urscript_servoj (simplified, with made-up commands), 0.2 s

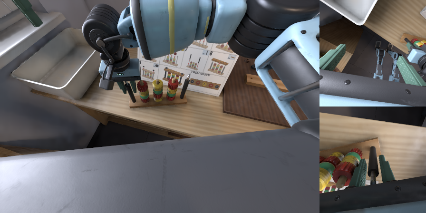R joints 132 -1 -97 86 -80 83 -94, 459 86 865, -1 1 -100, 1 100 1, 27. L joints 150 47 -89 89 -67 115 -133, 498 295 1085, -9 0 -100, 0 -100 0, 110. Torso joints 322. Base. Head -6 63. Camera 204 -6 1202, 45 -4 -89, -10 -100 0
right: servoj([2.2985, -0.0129, -1.6958, 1.4963, -1.3922, 1.4513, -1.6425])
right: rq_move(192)
left: servoj([2.6263, 0.8224, -1.5530, 1.5449, -1.1655, 2.0064, -2.3241])
left: rq_move(0)
set_torso([0.322])
set_base([0.000, 0.000, 0.0000])
set_head([-0.0972, 1.0983])

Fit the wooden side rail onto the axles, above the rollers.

right: servoj([2.3123, -0.0114, -1.6818, 1.4947, -1.3795, 1.4663, -1.6443])
set_base([0.000, 0.000, 0.0001])
